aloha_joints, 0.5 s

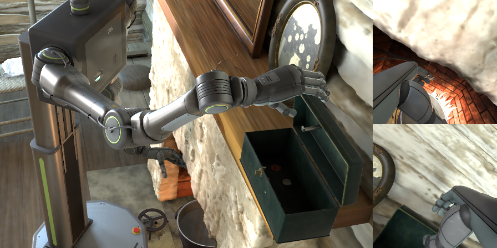R joints 84 47 48 -101 69 148, 860 -372 1685, 58 44 -69, 54 42 73, 59, tips 18 17 148, 25 94 149, 5 95 149, -15 95 145, -33 97 130. L joints -15 1 39 5 48 76, 328 279 661, 80 -47 -36, -51 -86 0, 114, tips 18 13 147, 25 -124 148, 5 -124 149, -15 -125 145, -33 -123 122. Torso joints 932. Camera 917 -1396 2388, -25 74 -63, 93 37 7
[-0.260, 0.019, 0.679, 0.090, 0.839, 1.332, 1.00, 0.018, 0.013, 0.147, 0.025, -0.124, 0.148, 0.005, -0.124, 0.149, -0.015, -0.125, 0.145, -0.033, -0.123, 0.122, 1.465, 0.818, 0.835, -1.759, 1.206, 2.582, 0.52, 0.018, 0.017, 0.148, 0.025, 0.094, 0.149, 0.005, 0.095, 0.149, -0.015, 0.095, 0.145, -0.033, 0.097, 0.130, 0.932]

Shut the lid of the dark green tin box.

[-0.261, 0.019, 0.681, 0.090, 0.839, 1.331, 1.00, 0.018, 0.013, 0.147, 0.025, -0.124, 0.148, 0.005, -0.124, 0.149, -0.015, -0.125, 0.145, -0.033, -0.123, 0.122, 1.421, 0.750, 0.841, -1.838, 1.112, 2.592, 0.57, 0.018, 0.014, 0.148, 0.025, 0.097, 0.149, 0.005, 0.097, 0.149, -0.015, 0.098, 0.145, -0.033, 0.100, 0.130, 0.932]
